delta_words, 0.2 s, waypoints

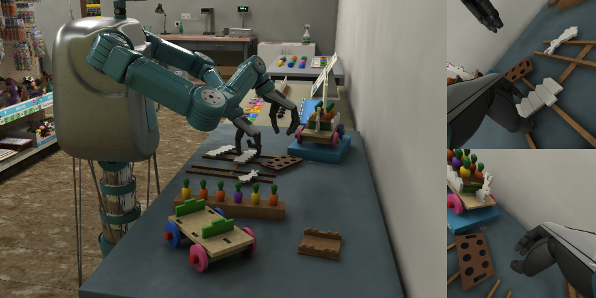R 193 400 1379, 0 100 2, 98 0 -21, 21, tips 15 29 124, 23 65 126, 6 65 125. L 91 532 1527, 0 100 0, -88 0 47, 36, tips 15 -12 125, 15 -82 125, 6 -43 74. Base. Camera 1403, 0 32 95, 100 0 0

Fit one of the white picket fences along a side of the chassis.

R right 0 close 1t499499500i500500500m500500500 L right 0 close 3t500497500i500503500m500500501 B500500500
